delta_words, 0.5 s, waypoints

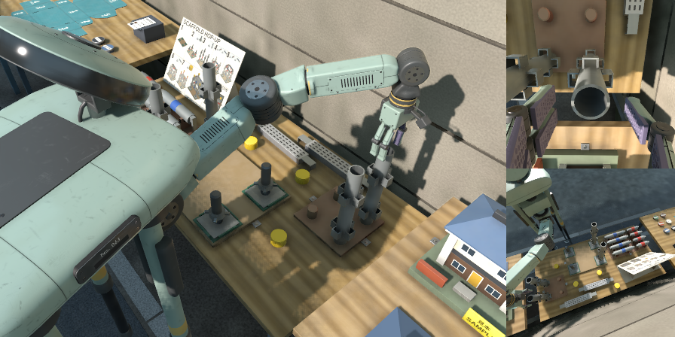R 373 760 878, 0 100 0, 77 0 64, 72. Base. Camera 1770, 0 69 72, 100 0 0

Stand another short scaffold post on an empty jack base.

R down 61 tipaway 0 close 40 B500500500
